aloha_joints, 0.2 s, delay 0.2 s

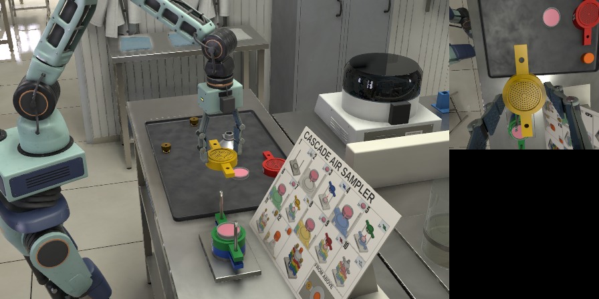R joints 30 26 -25 96 13 62 41, 353 -376 199, 0 1 -100, 98 -18 0, 80. Torso joints 413. Base. Camera -413 -1474 910, 51 72 -47, 81 -58 -1
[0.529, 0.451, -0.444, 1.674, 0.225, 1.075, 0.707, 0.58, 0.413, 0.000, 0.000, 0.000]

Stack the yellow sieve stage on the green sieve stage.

[0.723, 0.533, -0.465, 1.549, 0.258, 1.128, 0.506, 0.49, 0.413, 0.000, 0.000, 0.000]
